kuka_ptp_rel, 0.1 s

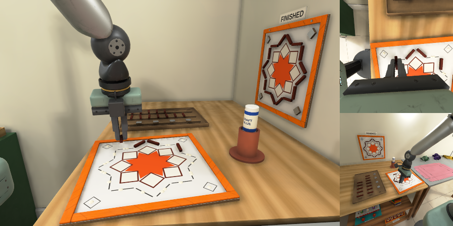R joints 0 20 33 124 0 34 -68, 388 238 828, -2 21 -98, 99 14 0, 7. Torso joints 403. Base. Camera 492 -230 1024, 5 96 -29, 100 -5 -1

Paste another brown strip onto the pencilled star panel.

PTP_REL {A1 1.18, A2 -0.42, A3 0.20, A4 1.36, A5 0.48, A6 -0.79, A7 -1.31}
GRIP(6.1)
